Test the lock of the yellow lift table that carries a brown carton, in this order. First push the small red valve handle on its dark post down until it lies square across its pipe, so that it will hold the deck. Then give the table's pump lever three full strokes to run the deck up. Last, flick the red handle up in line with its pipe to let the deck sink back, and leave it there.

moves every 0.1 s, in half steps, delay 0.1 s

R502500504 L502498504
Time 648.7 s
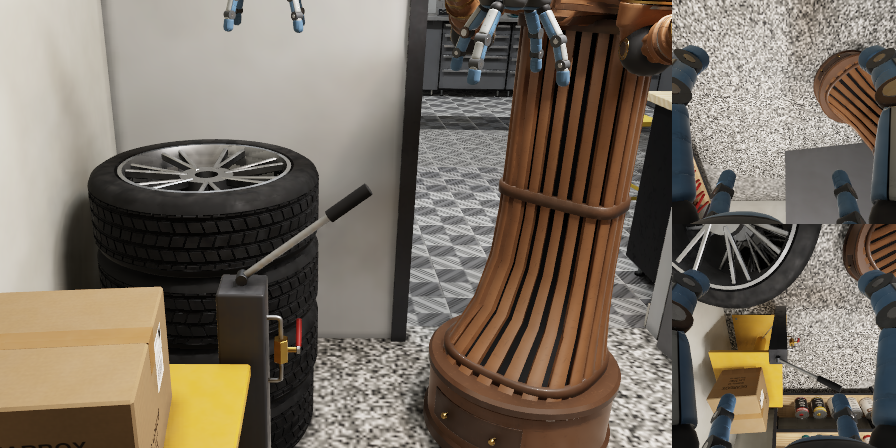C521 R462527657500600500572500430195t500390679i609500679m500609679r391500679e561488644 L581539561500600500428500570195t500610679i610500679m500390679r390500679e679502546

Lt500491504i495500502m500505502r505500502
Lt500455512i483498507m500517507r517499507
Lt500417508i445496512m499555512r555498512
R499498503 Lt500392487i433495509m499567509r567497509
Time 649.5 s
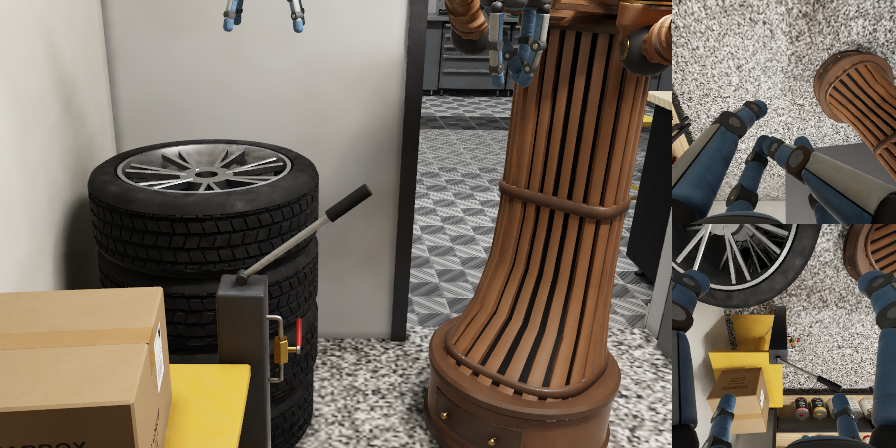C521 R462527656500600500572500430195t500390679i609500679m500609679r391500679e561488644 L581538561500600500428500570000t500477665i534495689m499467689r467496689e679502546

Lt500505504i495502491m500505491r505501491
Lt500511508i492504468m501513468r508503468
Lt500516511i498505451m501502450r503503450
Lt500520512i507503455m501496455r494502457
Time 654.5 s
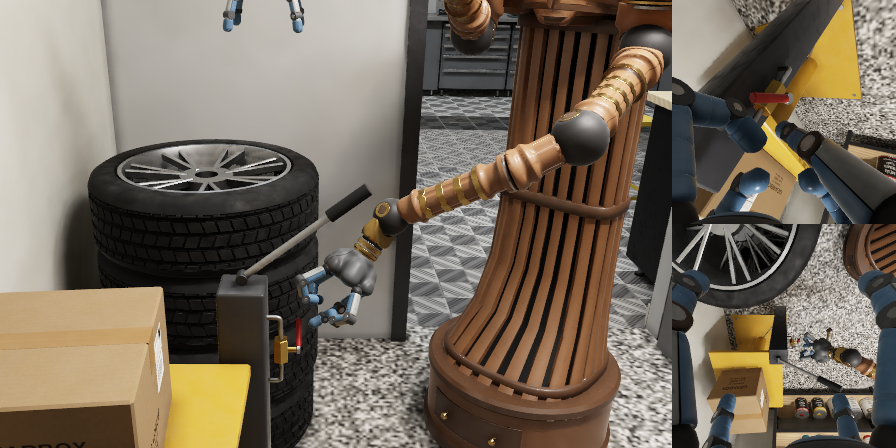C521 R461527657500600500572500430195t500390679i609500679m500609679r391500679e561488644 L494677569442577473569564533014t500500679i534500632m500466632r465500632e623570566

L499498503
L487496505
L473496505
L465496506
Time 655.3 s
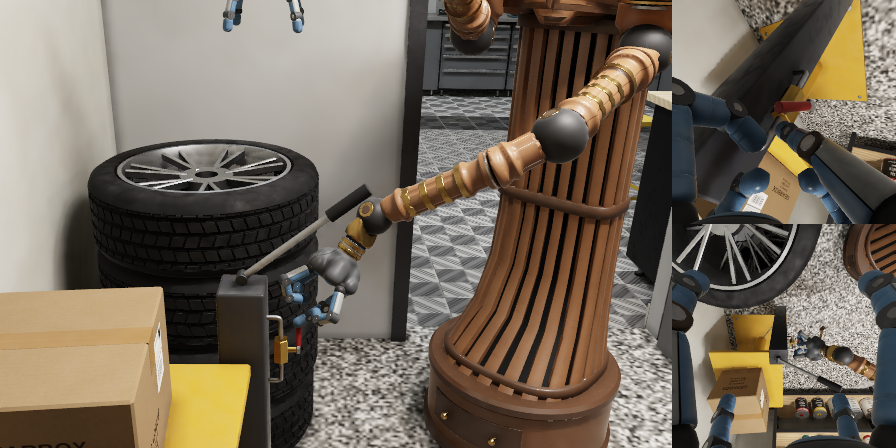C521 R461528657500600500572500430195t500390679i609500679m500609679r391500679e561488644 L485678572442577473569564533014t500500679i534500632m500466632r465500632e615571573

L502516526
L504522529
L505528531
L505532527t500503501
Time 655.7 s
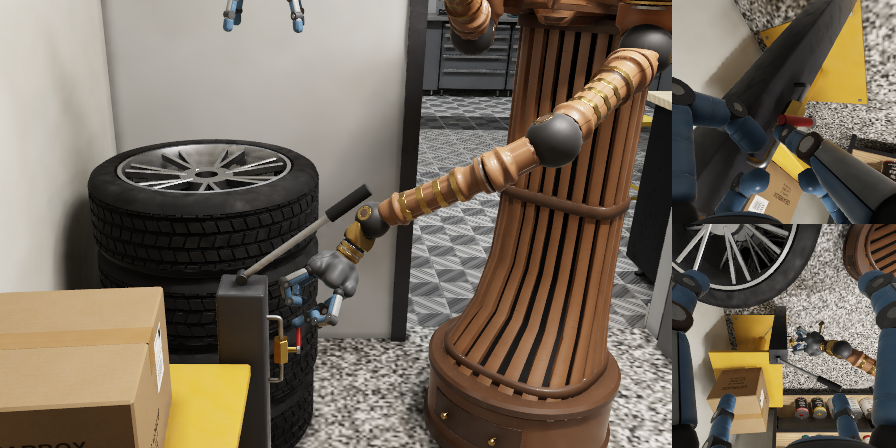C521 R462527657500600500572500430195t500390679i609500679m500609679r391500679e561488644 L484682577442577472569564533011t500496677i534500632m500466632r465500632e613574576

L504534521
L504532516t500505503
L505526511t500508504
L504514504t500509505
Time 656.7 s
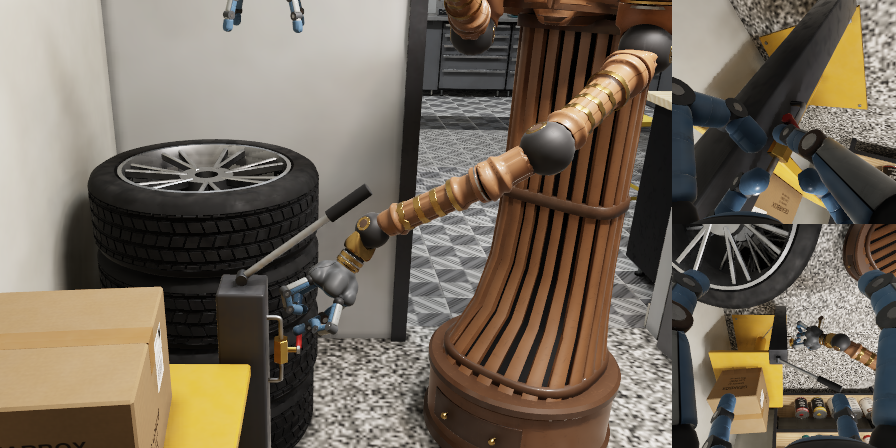C521 R461527657500600500572500430195t500390679i609500679m500609679r391500679e561488644 L484689581442576472569564533011t500496676i534500632m500466632r465500632e612580580

L528430511503504492500t500510505
L526406520504504489500t500498499
L518394531503506487500t500493496
L510394538503506487500t500493496e492426484
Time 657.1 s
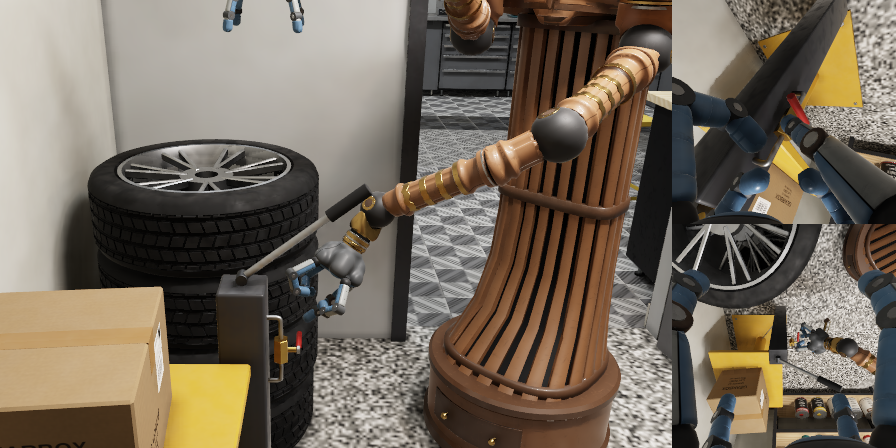C521 R461528657500600500572500430195t500390679i609500679m500609679r391500679e561488644 L489676583445580475573560532022t500508683i534500632m500466632r465500632e615568572

L502394544504506487500t500496498e487430493
L497394547504506487500
L492394547504506487500t500499500
L491394545504508487500
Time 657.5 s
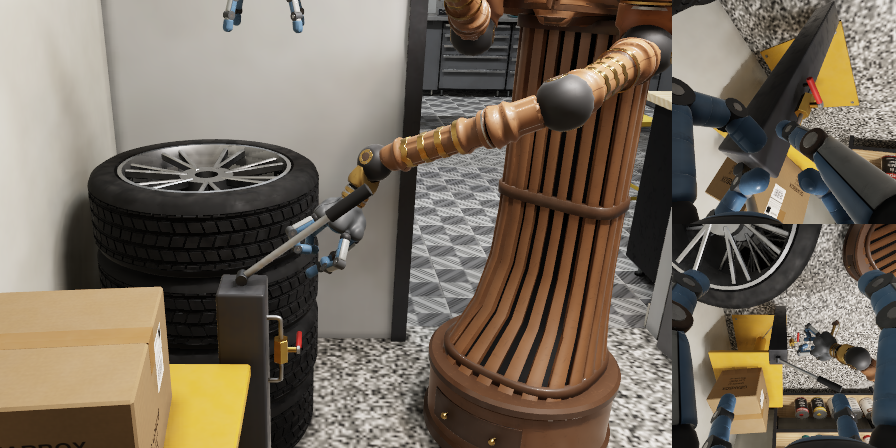C521 R461528657500600500572500430195t500390679i609500679m500609679r391500679e561488644 L490654592451585479579553530015t500501679i534500632m500466632r465500632e613552569

L490390539505508488500
L493390530504506489500
L497396515504506489500
L502404499504506489500
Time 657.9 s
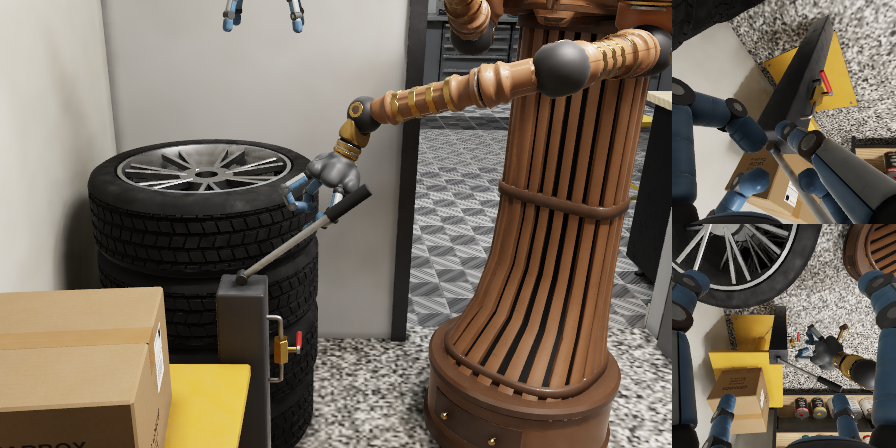C521 R461527657500600500572500430195t500390679i609500679m500609679r391500679e561488644 L489631600457589483585546527015t500500679i534500632m500466632r465500632e610537571

L512412478504506489500
L521420462504506491500
L531426442504506491500
L538432425505506488500
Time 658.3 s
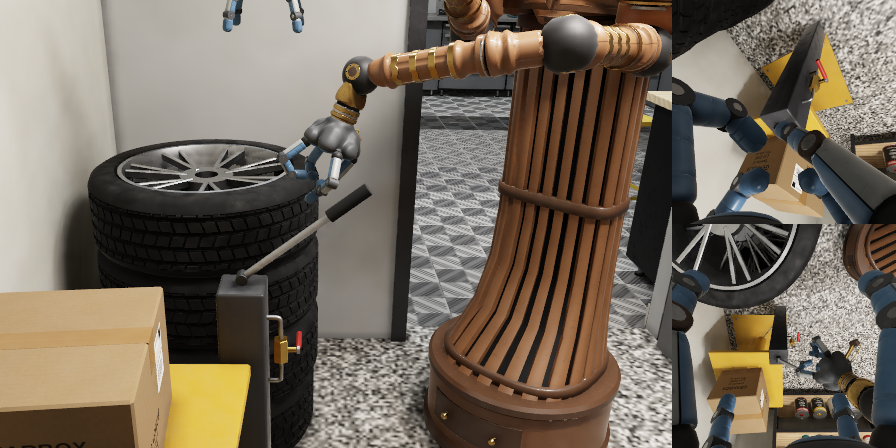C521 R461528657500600500572500430195t500390679i609500679m500609679r391500679e561488644 L490612597463592487589539524015t500500679i534500632m500466632r465500632e613526569

L546442414505506488500
L550452412505506488500
L550464414504506489500
L547474425504506491500
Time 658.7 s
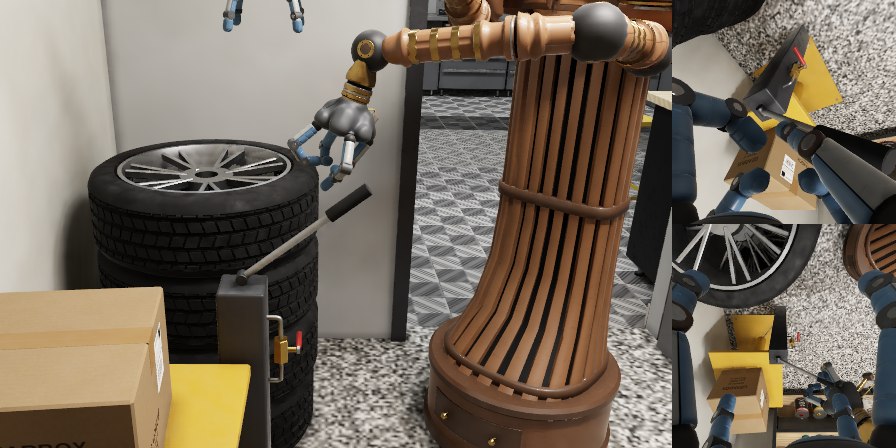C521 R461527657500600500572500430195t500390679i609500679m500609679r391500679e561488644 L500600579470595492593531521015t500500679i534500632m500466632r465500632e622521562

R504498503 L541490448504504494500
L532502470
L530518489499500498500
L534532496499500498500
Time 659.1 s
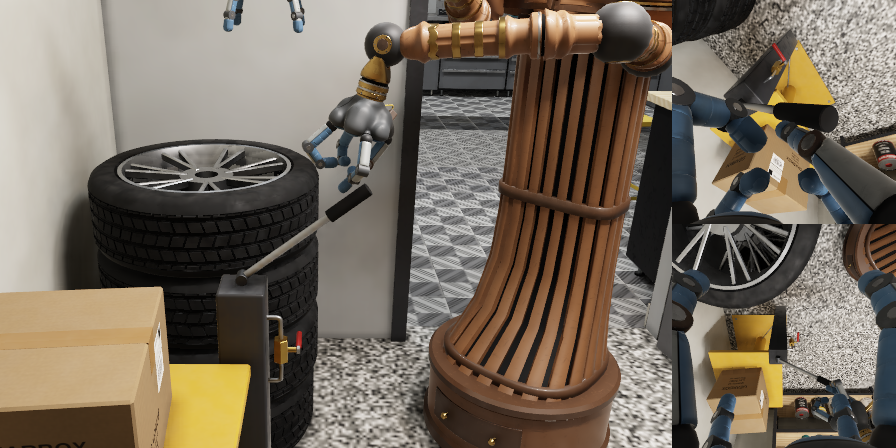C521 R462527657500600500572500430195t500390679i609500679m500609679r391500679e561488644 L508598567474596495595527518015t500500679i534500632m500466632r465500632e630520557

L544554502
L553574502t500503501
L555590501t500504502
L550598501t500505503e532558479
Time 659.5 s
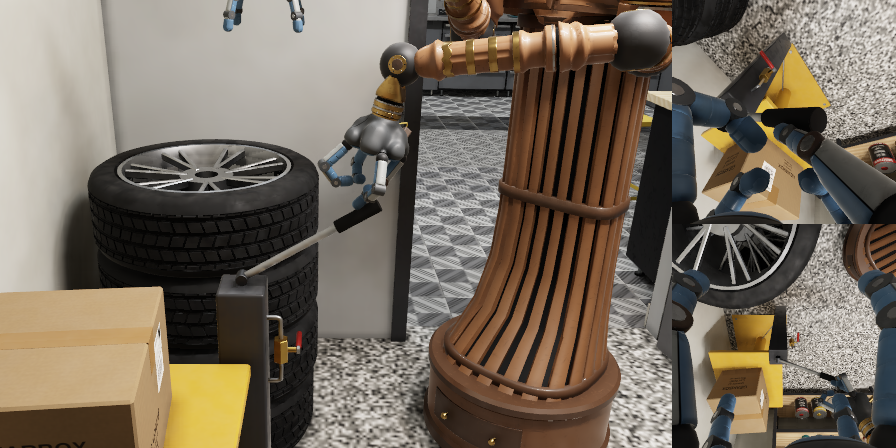C521 R462527657500600500572500430195t500390679i609500679m500609679r391500679e561488644 L517609567474597495595526518011t500496677i534500632m500466632r465500632e637524553

L544604502t500506503
L537606502t500507504
L526598503t500508504
L517586503t500509505
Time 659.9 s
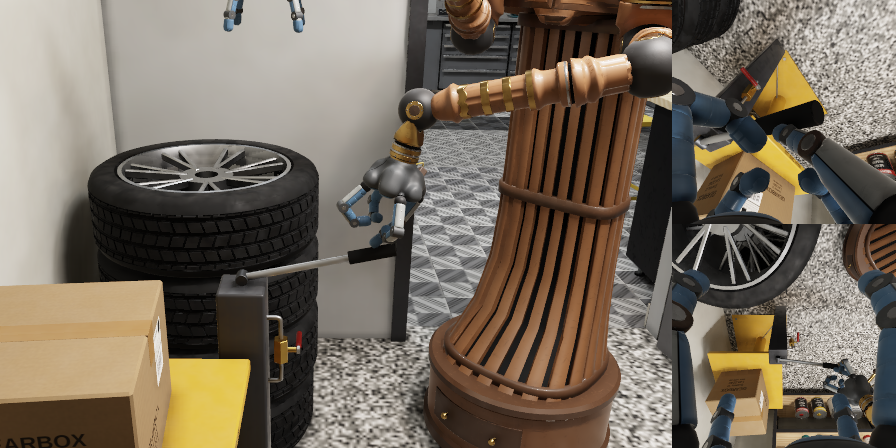C521 R462527657500600500572500430195t500390679i609500679m500609679r391500679e561487644 L526631567474596495595526518010t500496676i534500632m500466632r465500632e643535549

L510562502t500510505
L505540502
L503520501t500510505
L501508502t500509505
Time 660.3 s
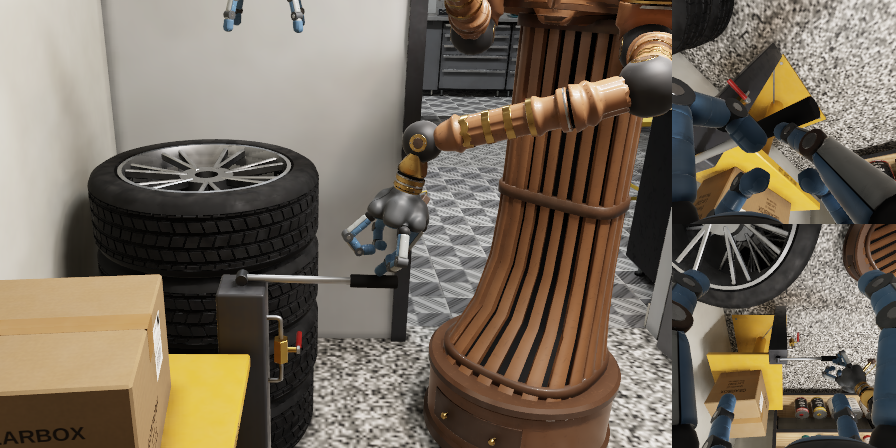C521 R462527657500600500572500430195t500390679i609500679m500609679r391500679e561487644 L528644567474597495595526518013t500498677i534500632m500466632r465500632e643543549

hold
L501504502t500509505
L501500502t500510505
L499482503
L497454504t500510505
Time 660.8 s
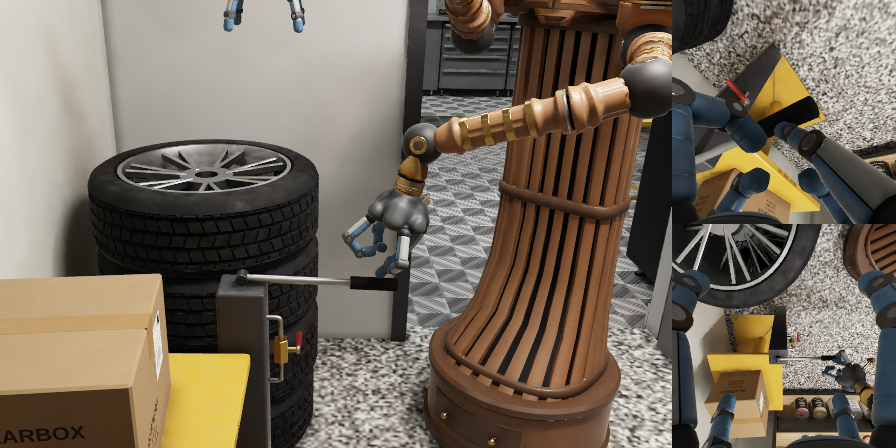C521 R462527657500600500572500430195t500390679i609500679m500609679r391500679e561488644 L528645567474596495595526518014t500499678i534500632m500466632r465500632e643543549

L490422503
L481402503
L471394501t500505502
L462396501t500503502
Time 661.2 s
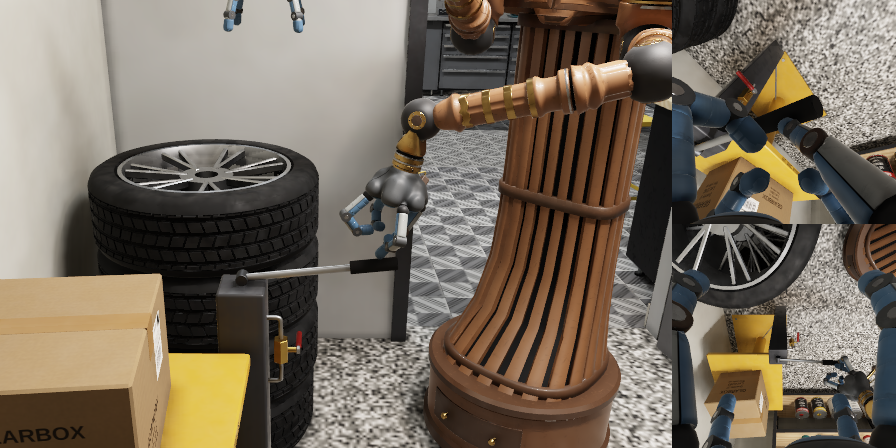C521 R462527657500600500572500430195t500390679i609500679m500609679r391500679e561487644 L526630567474596495595526518019t500504681i534500632m500466632r465500632e643534549

L453398501t500501501
L446402500
L443414502t500500499
L447428502t500500499
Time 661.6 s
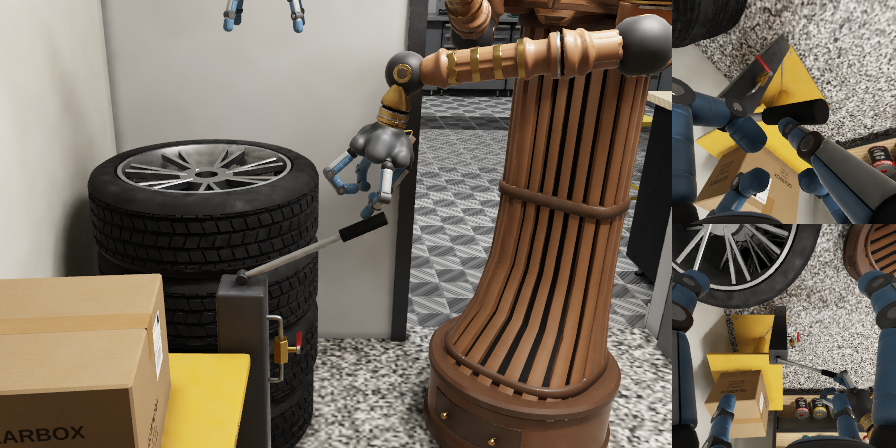C521 R462527657500600500572500430195t500390679i609500679m500609679r391500679e561488644 L516608567474597495595526518019t500504681i534500632m500466632r465500632e637524553

L461448502t500501500
L476470501
L501498502t500500501
L525522501t500497499
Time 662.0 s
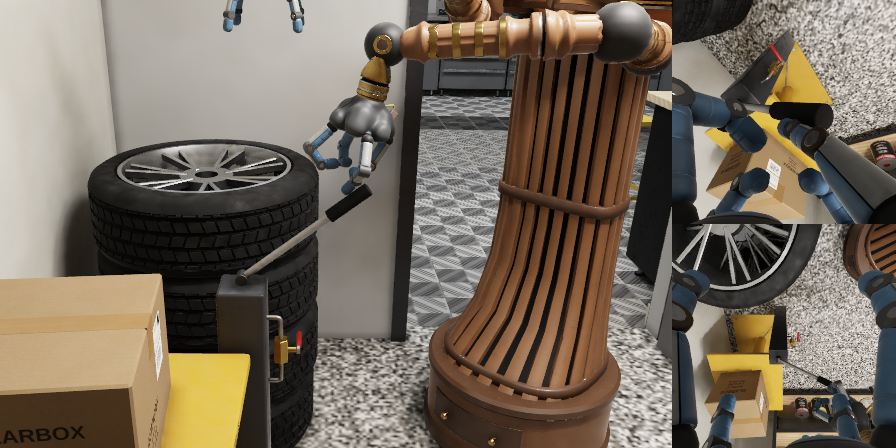C521 R461528657500600500572500430195t500390679i609500679m500609679r391500679e561487644 L508597567475597495595525518018t500504680i534500632m500466632r465500632e629520558

L547552501
L560576503
L562592502t500502500
L555598501t500502501
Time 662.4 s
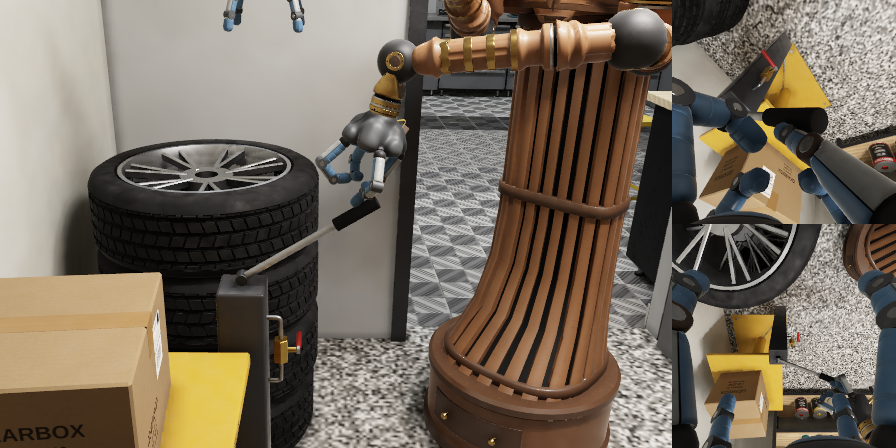C521 R462527657500600500572500430195t500390679i609500679m500609679r391500679e561487644 L516608567474597495595526518012t500497677i534500632m500466632r465500632e636524553

L546604502t500505502
L535604502t500507504
L526600503t500508504
L519592502
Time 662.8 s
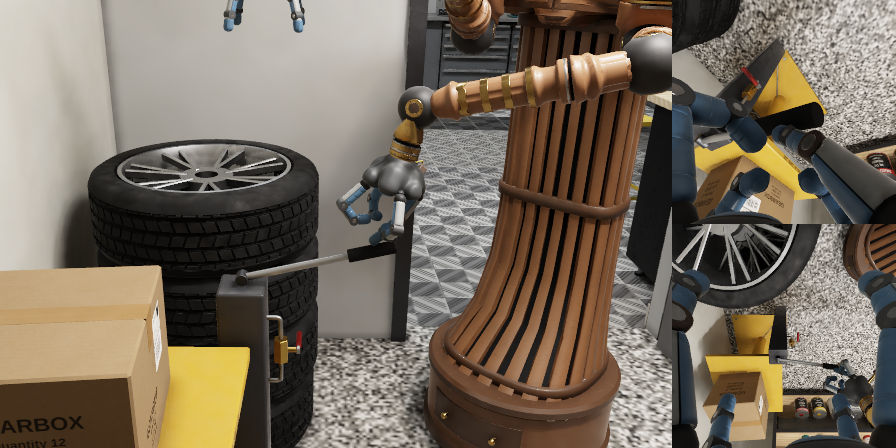C521 R462527657500600500572500430195t500390679i609500679m500609679r391500679e561487644 L525629567474596495595526518010t500495675i534500632m500466632r465500632e642534549

L513568503t500508505
L505538502t500510506
L501496502t500509505
L496460502t500511506e498488501
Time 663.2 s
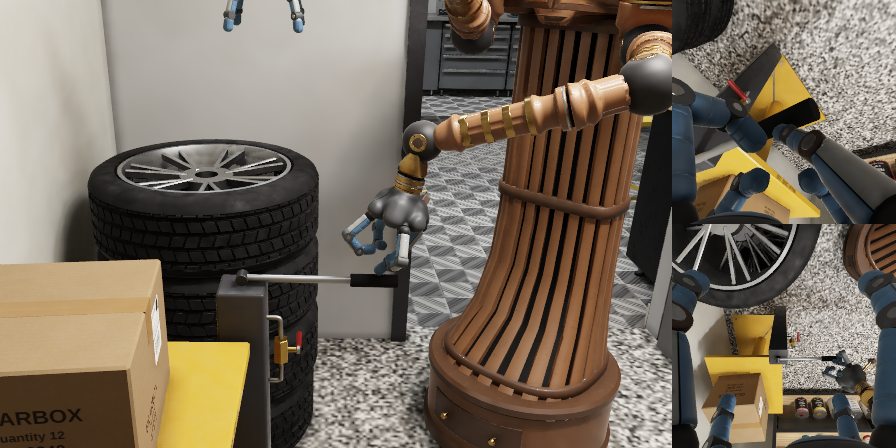C521 R462527657500600500572500430195t500390679i609500679m500609679r391500679e561487644 L528644567474597495595526518011t500496677i534500632m500466632r465500632e643542549

L489424501e494472501
L483402502t500509505
L471392501
L462392501t500508503
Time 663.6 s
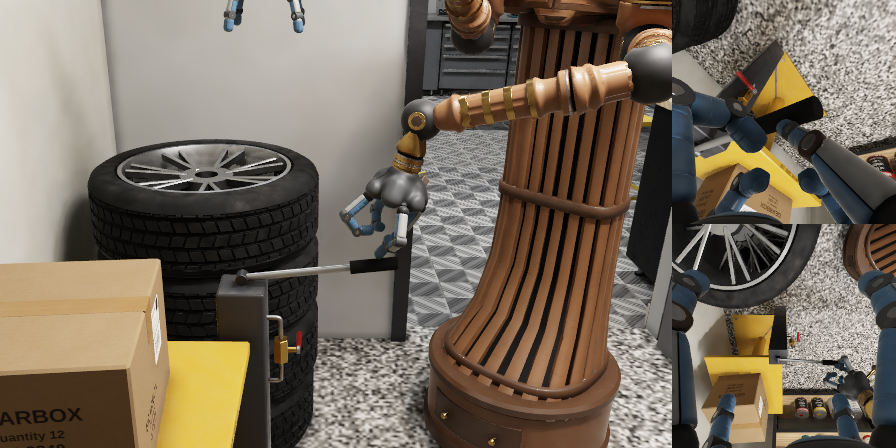C521 R462528657500600500572500430195t500390679i609500679m500609679r391500679e561488644 L526630567474596495595526518017t500502680i534500632m500466632r465500632e643535549

L453398501
L446402500t500505502
L445412501t500502501
L447426502
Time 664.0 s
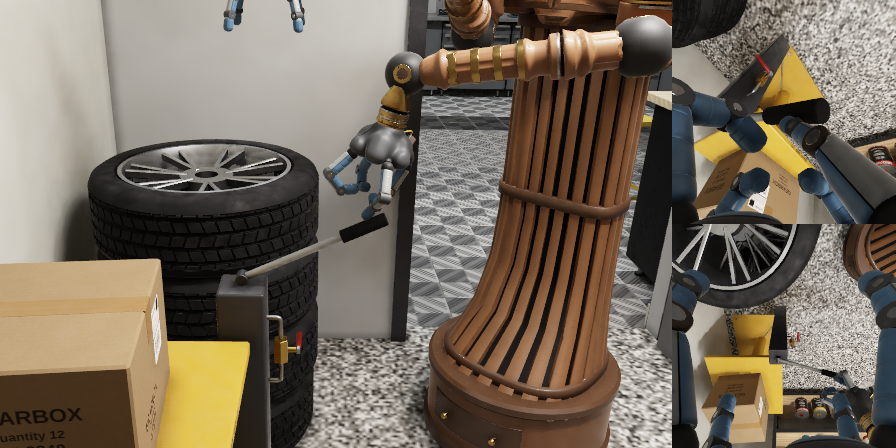C521 R462527657500600500572500430195t500390679i609500679m500609679r391500679e561488644 L516608567475597495595526518022t500507682i534500632m500466632r465500632e637524553

L461448502t500499499
L476468501t500498499
L501496502t500498499
L523522502t500496498
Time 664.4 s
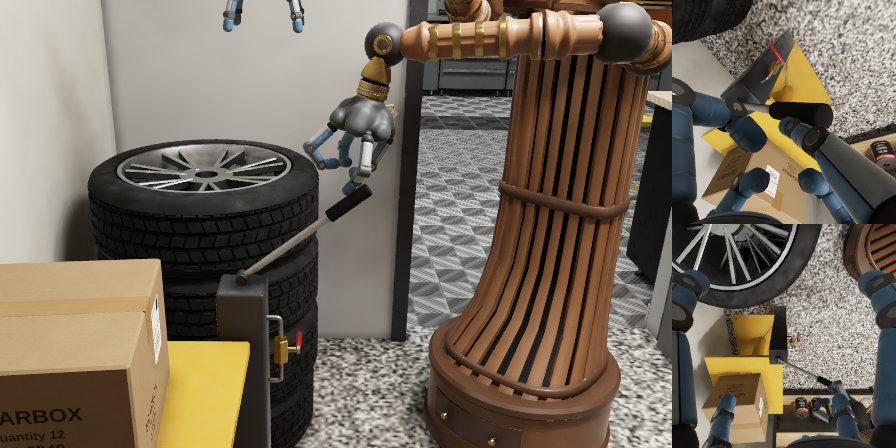C521 R461528657500600500572500430195t500390679i609500679m500609679r391500679e561487644 L508597567475597495595525518020t500505681i534500632m500466632r465500632e629521558

L546552502t500496498
L560578503
L562592502t500501501
L555596501t500503502
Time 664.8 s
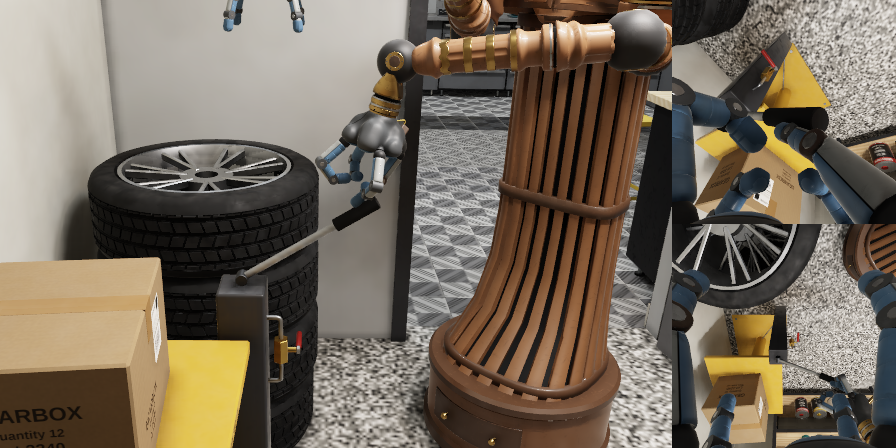C521 R462527657500600500572500430195t500390679i609500679m500609679r391500679e561487644 L516608567474597495595526518012t500497677i534500632m500466632r465500632e636524553

L546602502t500504503
L537604502t500506504
L528602502t500507504
L519592502t500511505
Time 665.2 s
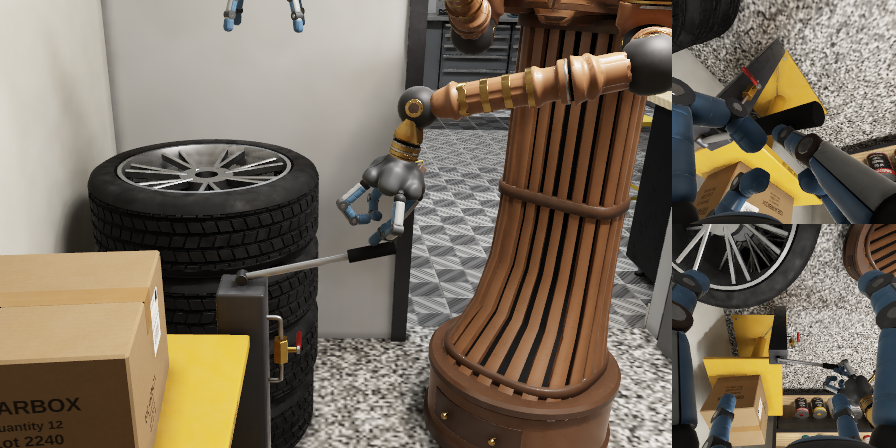C521 R462527657500600500572500430195t500390679i609500679m500609679r391500679e561487644 L525629567474596495595526518009t500495676i534500632m500466632r465500632e643534549

L510568502t500513506
L505542502t500507504
L504520503t500508504
Lt500508504
